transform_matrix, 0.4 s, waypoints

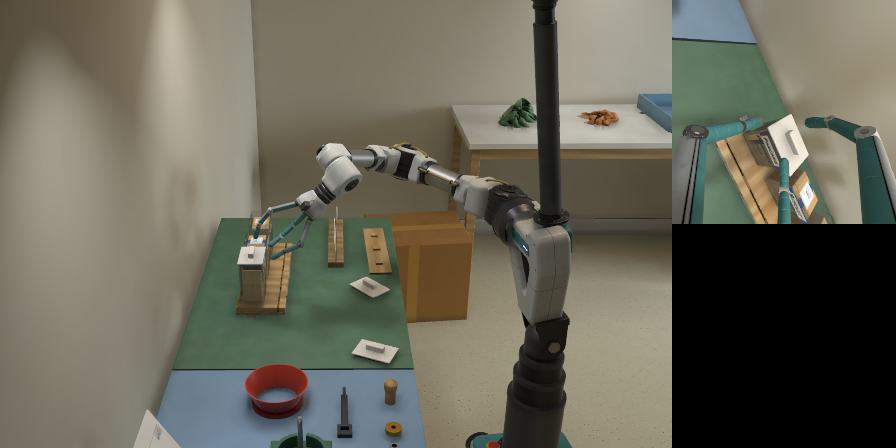R 731 -258 208, 75 0 -67, 34 -86 38, 72, tips 0 -43 199, 36 21 199, -37 22 199. Base. Camera 808 1618 1156, -13 -89 -43, -99 14 0
matrix: 0.570 0.344 0.746 0.731 0.514 -0.858 0.003 -0.258 0.641 0.382 -0.666 0.208; gripper: 0.072; thumb: 0.000 -0.043 0.199; index: 0.036 0.021 0.199; middle: -0.037 0.022 0.199
base: 0.000 0.000 0.000

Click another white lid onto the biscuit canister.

matrix: 0.319 0.719 0.617 0.599 0.725 -0.605 0.330 -0.139 0.611 0.342 -0.714 0.165; index: 0.036 0.020 0.199; middle: -0.036 0.021 0.200
